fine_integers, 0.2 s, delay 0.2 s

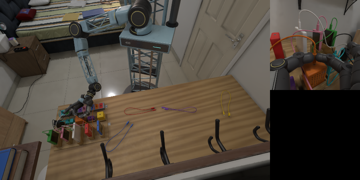R 661 -329 117, 100 -4 -8, -4 -100 1, 2, tips 0 -14 159, 30 93 177, 0 10 162, -30 93 177. Camera 904 252 1016, -54 -21 -81, -31 95 -4
66126,-32858,11669,22876,-354,21058,151,0,-1441,15886,3034,9288,17678,0,1040,16163,-3034,9346,17658

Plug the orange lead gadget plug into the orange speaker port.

66052,-32814,11087,22787,-409,21181,0,0,463,14587,3034,9413,17678,0,-1911,13917,-3034,9417,17664
